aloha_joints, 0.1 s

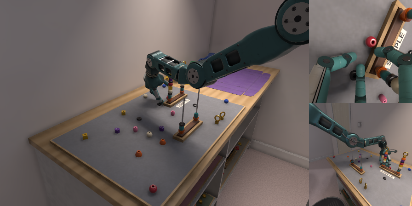R joints 17 47 48 -12 -63 161, 614 -244 32, -22 -36 -91, -98 9 20, 33, tips 0 -18 153, 33 19 153, -15 9 153. Torso joints 636. Base. Camera 45 607 510, 53 -73 -44, -80 -60 2
[0.292, 0.829, 0.835, -0.208, -1.100, 2.802, 0.22, 0.000, -0.018, 0.153, 0.033, 0.019, 0.153, -0.015, 0.009, 0.153, 0.636, 0.000, 0.000, 0.000]

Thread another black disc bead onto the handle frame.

[0.254, 0.846, 0.795, -0.230, -1.089, 2.847, 0.23, 0.000, -0.019, 0.154, 0.033, 0.019, 0.153, -0.017, 0.010, 0.154, 0.636, 0.000, 0.000, 0.000]
